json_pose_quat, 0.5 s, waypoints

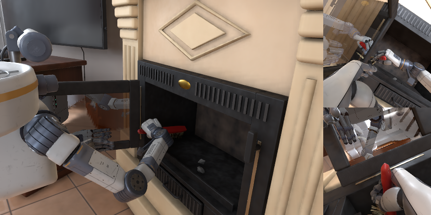R 551 33 80, 53 54 -65, -12 81 58, 0, tips 15 45 123, 21 51 125, 4 47 123, -12 46 120, -27 51 108. L 313 37 54, 49 -85 -18, -85 -42 -31, 96, tips 15 12 123, 21 -106 124, 4 -106 125, -13 -107 122, -28 -104 102. Camera -77 -804 556, 61 73 -31, 78 -63 4
{"right": {"position": [0.551, 0.033, 0.080], "rotation": [0.283, 0.032, 0.907, 0.309], "gripper": 0.000, "thumb": [0.015, 0.045, 0.123], "index": [0.021, 0.051, 0.125], "middle": [0.004, 0.047, 0.123], "ring": [-0.012, 0.046, 0.120], "little": [-0.027, 0.051, 0.108]}, "left": {"position": [0.313, 0.037, 0.054], "rotation": [0.229, 0.593, -0.488, 0.598], "gripper": 0.096, "thumb": [0.015, 0.012, 0.123], "index": [0.021, -0.106, 0.124], "middle": [0.004, -0.106, 0.125], "ring": [-0.013, -0.107, 0.122], "little": [-0.028, -0.104, 0.102]}}

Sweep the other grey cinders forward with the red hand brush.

{"right": {"position": [0.552, 0.035, 0.048], "rotation": [0.292, 0.035, 0.909, 0.296], "thumb": [0.022, 0.064, 0.114], "index": [0.019, 0.031, 0.115], "middle": [0.004, 0.045, 0.121], "ring": [-0.012, 0.044, 0.120], "little": [-0.026, 0.051, 0.108]}}
